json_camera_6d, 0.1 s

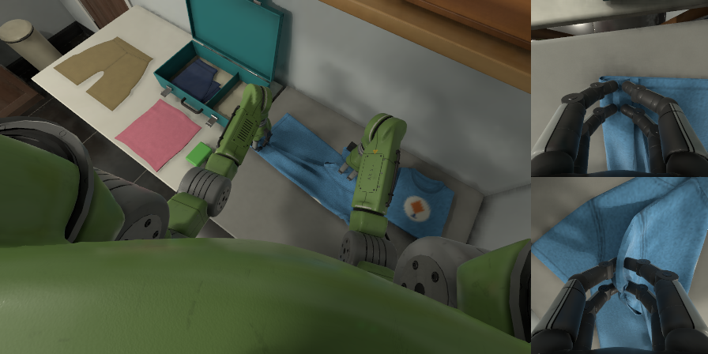R 301 -24 775, 1 35 94, -69 68 -25, 0, tips 19 -3 147, 18 12 147, -18 13 147, -18 -4 147. L -25 -135 859, 0 35 94, 69 -68 26, 4, tips 18 10 147, 18 -10 146, -18 -10 147, -18 10 147. Base. Camera 1565, 0 -35 -94
{"right": {"position": [0.301, -0.024, 0.775], "rotation": [0.723, 0.644, -0.249, -0.690, 0.679, -0.251], "gripper": 0.000, "thumb": [0.019, -0.003, 0.147], "index": [0.018, 0.012, 0.147], "middle": [-0.018, 0.013, 0.147], "ring": [-0.018, -0.004, 0.147]}, "left": {"position": [-0.025, -0.135, 0.859], "rotation": [-0.724, -0.646, 0.242, 0.690, -0.677, 0.255], "gripper": 0.004, "thumb": [0.018, 0.010, 0.147], "index": [0.018, -0.010, 0.146], "middle": [-0.018, -0.010, 0.147], "ring": [-0.018, 0.010, 0.147]}, "base": [0.000, 0.000, 0.000]}

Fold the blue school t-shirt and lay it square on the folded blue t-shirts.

{"right": {"position": [0.293, -0.021, 0.756], "rotation": [0.723, 0.643, -0.251, -0.690, 0.677, -0.254], "gripper": 0.000, "thumb": [0.019, 0.022, 0.130], "index": [0.018, -0.027, 0.122], "middle": [-0.018, -0.026, 0.123], "ring": [-0.018, 0.032, 0.122]}, "left": {"position": [-0.028, -0.132, 0.860], "rotation": [-0.724, -0.646, 0.241, 0.690, -0.678, 0.255], "gripper": 0.004, "thumb": [0.018, 0.010, 0.147], "index": [0.018, -0.010, 0.147], "middle": [-0.018, -0.011, 0.147], "ring": [-0.018, 0.010, 0.147]}, "base": [0.000, 0.000, 0.000]}
